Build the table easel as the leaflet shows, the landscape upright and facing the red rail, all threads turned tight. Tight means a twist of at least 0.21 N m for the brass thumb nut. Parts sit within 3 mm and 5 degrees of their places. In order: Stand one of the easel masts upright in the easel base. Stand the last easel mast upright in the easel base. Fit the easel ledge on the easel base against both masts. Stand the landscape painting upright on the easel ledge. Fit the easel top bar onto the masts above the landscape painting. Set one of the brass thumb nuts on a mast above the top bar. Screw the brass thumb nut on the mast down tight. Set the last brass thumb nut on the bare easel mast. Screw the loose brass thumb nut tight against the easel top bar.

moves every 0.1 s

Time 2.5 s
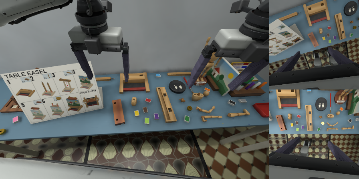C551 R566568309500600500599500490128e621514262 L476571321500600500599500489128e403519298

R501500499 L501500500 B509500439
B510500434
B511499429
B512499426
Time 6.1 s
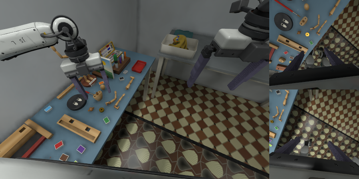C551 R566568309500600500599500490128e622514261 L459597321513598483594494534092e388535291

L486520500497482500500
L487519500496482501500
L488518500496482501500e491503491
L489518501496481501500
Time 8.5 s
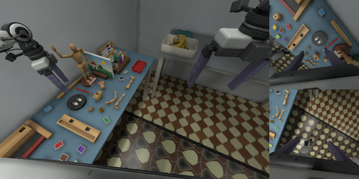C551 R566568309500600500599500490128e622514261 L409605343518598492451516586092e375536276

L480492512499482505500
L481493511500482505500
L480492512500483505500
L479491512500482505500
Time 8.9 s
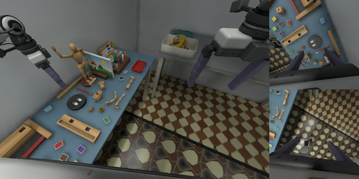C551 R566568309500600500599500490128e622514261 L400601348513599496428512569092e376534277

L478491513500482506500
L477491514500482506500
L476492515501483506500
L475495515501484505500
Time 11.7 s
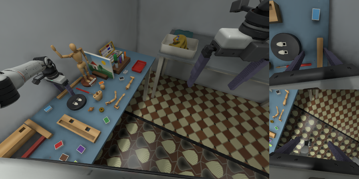C551 R566568309500600500599500490128e622513261 L382650364500600500406500534086e401557296

hold
L499500500500500500460
L499500500500500500460
L500500500500500500460
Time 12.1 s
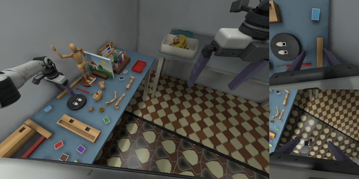C551 R566568309500600500599500490128e622513261 L382650364500600500406500534069e401558296

L500500500500500500460
L500500500500500500460
L500500500500500500460
L500500500500500500460
L500500500500500500460
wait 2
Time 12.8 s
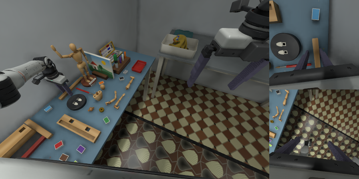C551 R566568309500600500599500490128e622514261 L382651364500600500406500534040e401558296

hold
L500500500500500500471
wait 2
L500499500
L500494500
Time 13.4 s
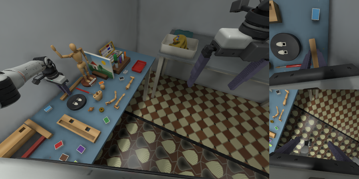C551 R566568309500600500599500490128e622514261 L382650364500600500406500534023e401558296

L500487500
L500479500
L501474500
L501477500
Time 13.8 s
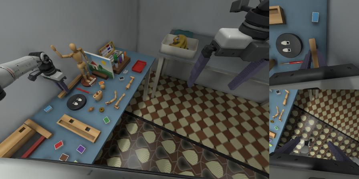C551 R566568309500600500599500490128e622514261 L382642364500600500406500534023e394552293

L500484500
L500492500
hold
hold
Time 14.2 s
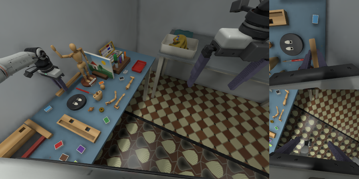C551 R566568309500600500599500490128e622514261 L382638364500600500406500534023e392550292

hold
L501494500502500499500e492492496
L501486500503501499500
L502474499506501498500
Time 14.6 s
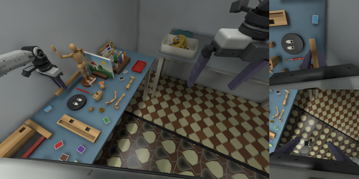C551 R566568309500600500599500490128e622514261 L382634364501600503406500535023e389547290

L503464498508501496500
L504455497510502495500
L504449497511503495500
L505447497511502495500
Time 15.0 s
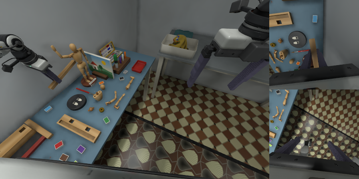C551 R566568309500600500599500490128e622514261 L384613362508598519408500538023e376539277

L506446498511502495500
L505446498511503495500
L504447497511502495500
L505447497511502495500
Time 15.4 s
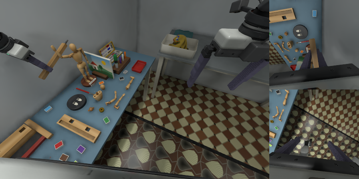C551 R566568309500600500599500490128e622514261 L386589361516592535409500541023e368534264

L505446497512502495500
L504446497512502496500
L504446497511502496500
L505447497511502496500
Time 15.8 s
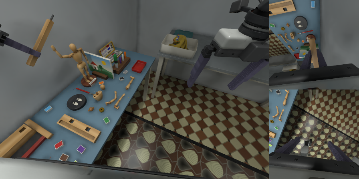C551 R566568309500600500599500490128e622514261 L388565360523583551410498543023e365532255

L507449497512502496500
L515456498512502496500
L523464500513502496500
L534475502513502496500
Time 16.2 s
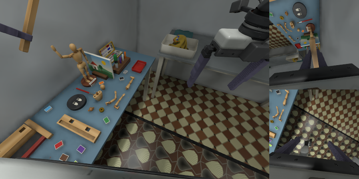C551 R566568309500600500599500490128e622514261 L394548359528572563411495545023e364532249

L543485503513502496500
L549493504513502496500
L551497504513502496500
L548505506513502496500
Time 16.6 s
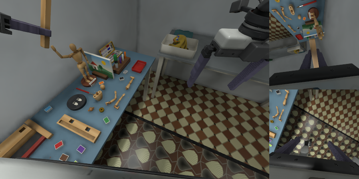C551 R566568309500600500599500490128e622514261 L417544361534554577412491546023e363532246

L544513508513502496500
L538522510513501496500
L532529511512501496500
L526528510511501497500
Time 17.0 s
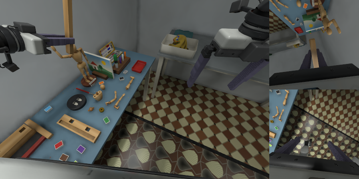C551 R566568309500600500599500490128e622514261 L433555365538537585412487545023e363534247

L520525509509501498500
L518523508508501498500
L514517506506501499500
L508509503503500499500
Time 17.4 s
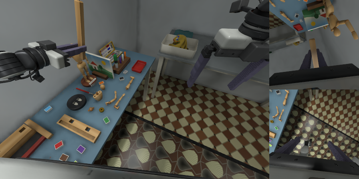C551 R566568309500600500599500490128e622514260 L441564368540527587412485545023e364537252

L504505502502500499500
Re500500500 L503504502502500500500e501509502
L507503502502501500500e503516503
L510505502502502500500e503522503
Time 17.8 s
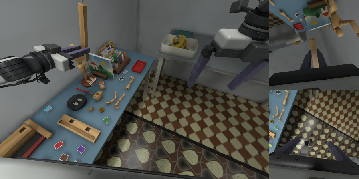C551 R566568309500600500599500490128e622514261 L444566368541525588413484546023e365541254

L506504502502500500500e503524501
L498505502502498499500e503525496
L497505501502499499500e504522496
L500505502502500499500e504518498
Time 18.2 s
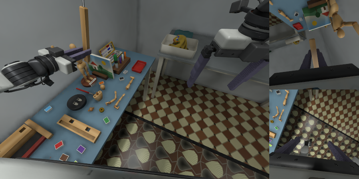C551 R566568309500600500599500490128e622514261 L444568369541522589412484545023e366551253

L503504502502500499500e504516500
L504505502502499500500e505518500
L506508503503500500500e509527500
L506508503503500499500e511530498
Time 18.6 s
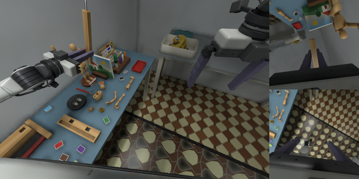C551 R566568309500600500599500490128e622514261 L446571370541519589412483544023e369560253

L503505502e507519498
L501501500
hold
hold
B500500501
